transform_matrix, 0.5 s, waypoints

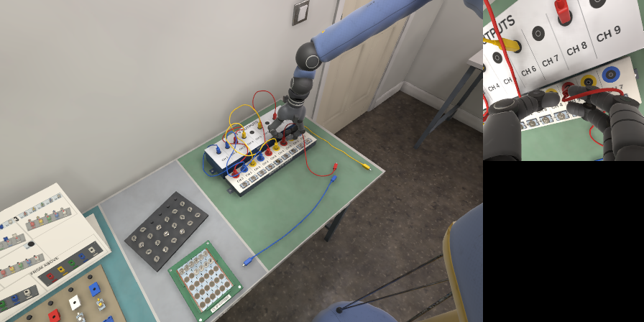R 508 -678 76, 15 7 -99, -91 -38 -17, 11, tips 0 -17 159, 15 16 160, -15 16 160. Base. Camera 494 119 921, 15 -60 -79, -98 -20 -4
matrix: 0.385 -0.910 0.155 0.508 -0.923 -0.378 0.070 -0.678 -0.006 -0.170 -0.985 0.076; gripper: 0.011; thumb: 0.000 -0.017 0.159; index: 0.015 0.016 0.160; middle: -0.015 0.016 0.160
base: 0.000 0.000 0.000

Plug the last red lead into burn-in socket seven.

matrix: 0.385 -0.910 0.154 0.509 -0.923 -0.378 0.071 -0.677 -0.006 -0.169 -0.986 0.075; gripper: 0.000; thumb: 0.000 -0.010 0.159; index: 0.015 0.007 0.160; middle: -0.015 0.007 0.160
